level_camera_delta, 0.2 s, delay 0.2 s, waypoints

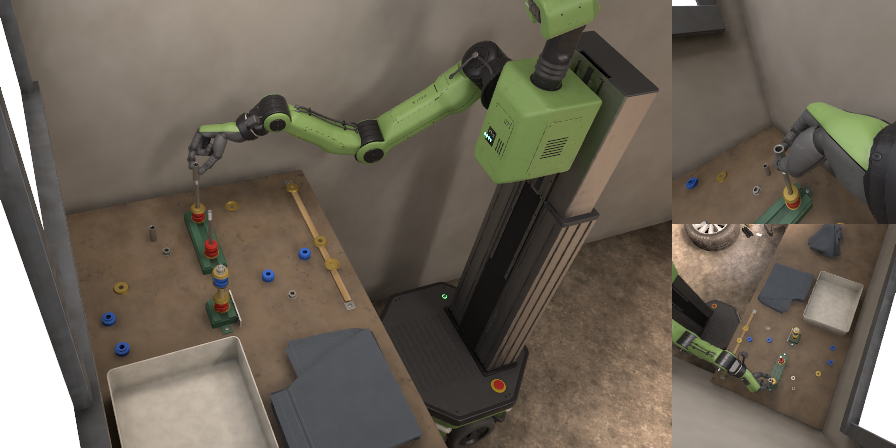R -202 1104 1178, -39 73 -57, -85 -5 52, 3, tips 15 34 124, 16 60 125, 6 45 62, -10 43 56. Base. Camera 2109, 8 73 68, 99 -11 0

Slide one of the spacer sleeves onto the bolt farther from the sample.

R500540499500500500497t501511497i501489497m500500500r500498502
